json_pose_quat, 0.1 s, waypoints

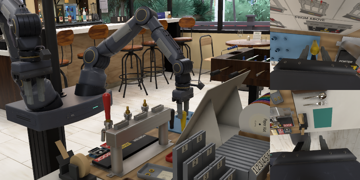R 430 -412 312, 0 0 -100, 0 -100 0, 30. L 544 262 84, 0 0 -100, 0 -100 0, 41. Base. Camera 1292 -952 579, -63 74 -25, 77 64 -4
{"right": {"position": [0.430, -0.412, 0.312], "rotation": [0.002, 1.000, 0.001, -0.001], "gripper": 0.030}, "left": {"position": [0.544, 0.262, 0.084], "rotation": [0.000, 1.000, 0.002, 0.002], "gripper": 0.041}, "base": [0.000, 0.000, 0.000]}

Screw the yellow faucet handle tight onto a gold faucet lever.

{"right": {"rotation": [0.000, 1.000, 0.000, -0.001]}, "left": {"rotation": [0.000, 1.000, 0.002, -0.001], "gripper": 0.001}}
